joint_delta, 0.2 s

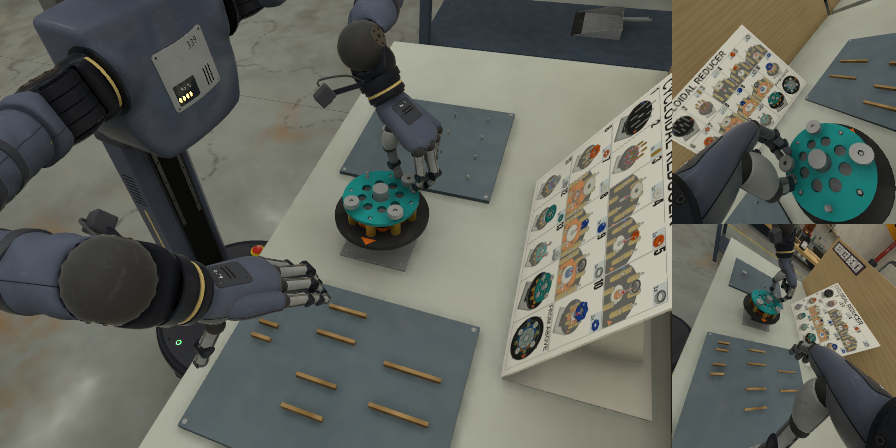R joints 113 65 -102 79 128 -79 -56, 539 -360 191, 0 0 -100, 34 94 0, 96, tips 15 -26 115, 21 119 115, 4 121 117, -12 121 113, -28 117 92. L joints 106 25 -103 105 68 -66 73, 553 14 115, 0 0 -100, -97 24 0, 26, tips 14 -26 124, 24 -67 125, 7 -67 125, -9 -40 65, -21 -38 58. Torso joints 640. Base. Camera 830 -571 707, -41 55 -73, 85 51 -9

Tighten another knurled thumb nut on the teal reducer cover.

R499500500500500501499500t500500500m500500500l500500500 L514413487461505330769501t500500500i500500500m500500500r500500500l500500501 T501 B500500500
